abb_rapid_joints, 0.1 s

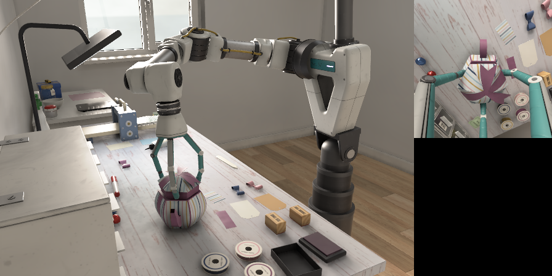R joints 108 10 -109 67 -69 77 107, 604 85 105, -4 7 -100, -58 81 8, 88, tips 0 -50 199, 45 27 199, -42 26 199. Torso joints 262. Base. Camera 821 901 532, -33 -89 -33, -93 36 -3
MoveAbsJ [107.7,10.1,-109.0,67.4,-68.8,77.0,107.3], vmax, fine, tool0;
g_MoveTo 88.2;
Set_thumb [0.0,-49.8,199.4];
Set_index [44.7,26.5,199.5];
Set_middle [-42.5,25.8,198.9];
Set_torso [261.7];
Set_base [0.0,0.0,0.0];

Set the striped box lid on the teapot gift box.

MoveAbsJ [107.5,10.1,-109.0,67.3,-68.7,77.0,107.1], vmax, fine, tool0;
g_MoveTo 73.3;
Set_thumb [0.0,-47.9,199.3];
Set_index [40.8,24.5,199.4];
Set_middle [-38.4,24.8,198.9];
Set_base [0.0,0.1,0.0];
